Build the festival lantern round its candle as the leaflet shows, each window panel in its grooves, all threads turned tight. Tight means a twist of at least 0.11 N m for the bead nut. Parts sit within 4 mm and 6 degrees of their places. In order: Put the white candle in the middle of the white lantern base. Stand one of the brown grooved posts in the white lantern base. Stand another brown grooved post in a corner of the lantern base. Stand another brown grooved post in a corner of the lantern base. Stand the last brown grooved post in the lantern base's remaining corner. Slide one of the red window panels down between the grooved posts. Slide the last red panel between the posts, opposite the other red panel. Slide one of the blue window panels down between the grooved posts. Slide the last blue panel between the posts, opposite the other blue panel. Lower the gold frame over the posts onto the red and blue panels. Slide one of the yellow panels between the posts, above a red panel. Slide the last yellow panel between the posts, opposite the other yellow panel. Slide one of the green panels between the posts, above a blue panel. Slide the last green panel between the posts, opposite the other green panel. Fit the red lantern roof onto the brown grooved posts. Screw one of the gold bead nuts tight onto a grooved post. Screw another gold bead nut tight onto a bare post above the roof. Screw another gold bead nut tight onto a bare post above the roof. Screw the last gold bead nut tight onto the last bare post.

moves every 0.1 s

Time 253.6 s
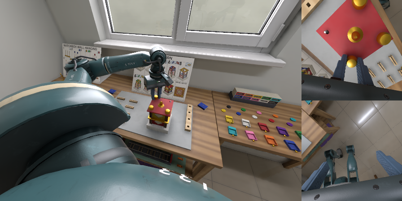C541 R593542246500600501567500426110e600499172 L503595359500600500403500476023e430551345 E548542

L500503500501556500500
L500503500500535500500
L500503500500514500500
hold
hold
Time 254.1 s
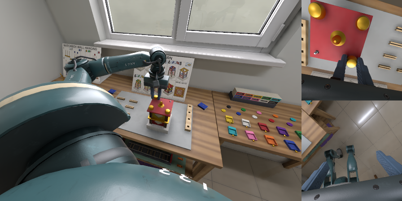C541 R593541246500600501567500426110e600499172 L503595359500600501405500530023e429551345 E548542

L500500500500500500500
hold
hold
hold
L500500500500500500510
hold
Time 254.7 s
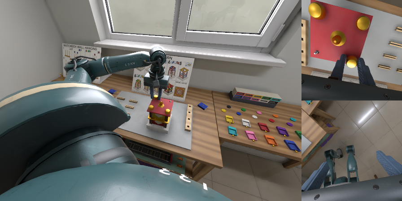C541 R593541246500600501567500426110e600499172 L503595359500600501404500530032e429551345 E548542

hold
hold
L500500500500499500500
L500501501500481499500
L500502501500457499500
L500502500499445500500
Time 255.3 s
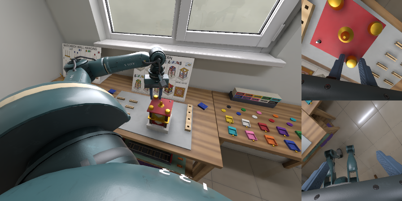C541 R593541246500600501567500426110e600499172 L503596359501600501400501498033e429551345 E548542

L500500500499443500500
L500500500500443500500
L500500500500442500500
L500500500500442500500
L500499500499442500500
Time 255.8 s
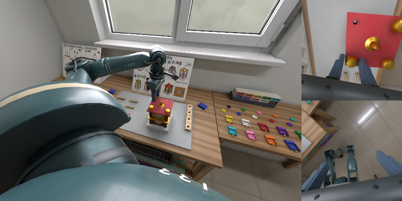C541 R593541246500600501567500426110e600499172 L503596359500600501456501410033e429552345 E548542

L500499500499442500500
L500499500500442500500
L500500500500442500500
L500500500500443500500e499497500
L500500501500442500500
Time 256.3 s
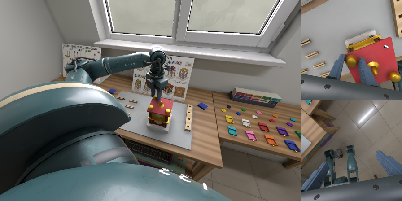C541 R593542246500600501567500426110e600499172 L503596359501600501568500427033e429552345 E548542

L500499500500442500500
L500500500500442500500
L500500500500442500500
L500499500499442500500
L500499500499442500500
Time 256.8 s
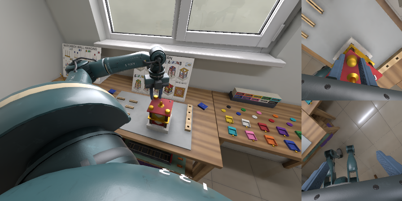C541 R593542246500600501567500426110e600499172 L503595359501600500596499527033e430552345 E548542

L500500500500442500500
L500500500500444500467
L500500500500462500500
L500500500500485500500
L500500500500497500500
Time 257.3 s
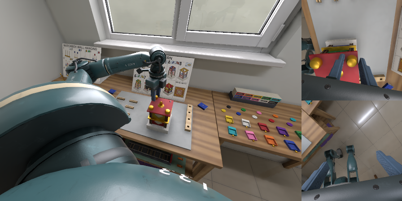C541 R593542246500600501567500426110e600499172 L503595359501600501558499581033e430553345 E548542

hold
hold
hold
hold
L500500500500502500500
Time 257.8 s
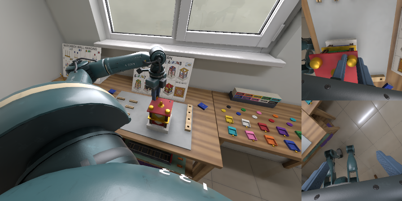C541 R593542246500600501567500426110e600499172 L503595359501600501558499581023e430553345 E548542

L500500500500520500500
L500501500500544500500
L500501500500556500500
L500501500500559500500
L500501500500559500500
